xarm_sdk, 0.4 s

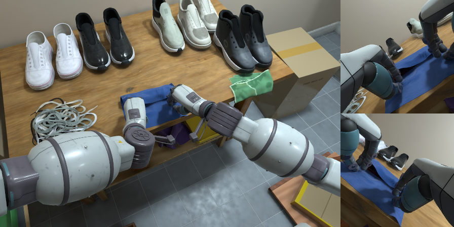R 624 -27 785, 47 10 -88, 86 16 48, 2, tips 22 48 153, 30 70 154, 6 71 154. L 641 115 784, 44 -9 -89, -87 17 -45, 1, tips 21 -48 152, 30 -70 154, 6 -70 155. Base. Camera 169 220 1495, 50 -25 -83, -43 -90 1
right.set_servo_cartesian([623.7, -27.4, 784.6, 151.5, -0.4, 101.0])
right.set_gripper_position(17)
right.move_thumb(21.7, 47.6, 152.5)
right.move_index(29.6, 70.0, 154.3)
right.move_middle(5.7, 70.6, 154.4)
left.set_servo_cartesian([640.5, 115.2, 784.0, -153.1, 0.2, -101.2])
left.set_gripper_position(11)
left.move_thumb(21.0, -48.0, 152.1)
left.move_index(30.0, -69.8, 154.4)
left.move_middle(5.8, -70.0, 154.6)
base.move(0.0, 0.0, 0.0)

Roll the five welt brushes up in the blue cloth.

right.set_servo_cartesian([618.8, -27.8, 782.7, 151.6, -0.3, 101.0])
right.set_gripper_position(42)
right.move_thumb(20.5, 43.8, 153.7)
right.move_index(29.6, 70.4, 154.4)
right.move_middle(5.5, 70.7, 155.1)
left.set_servo_cartesian([634.4, 115.5, 781.1, -152.9, 0.2, -101.2])
left.set_gripper_position(49)
left.move_thumb(22.1, -42.9, 154.0)
left.move_index(30.0, -70.0, 154.5)
base.move(0.1, 0.0, 0.0)
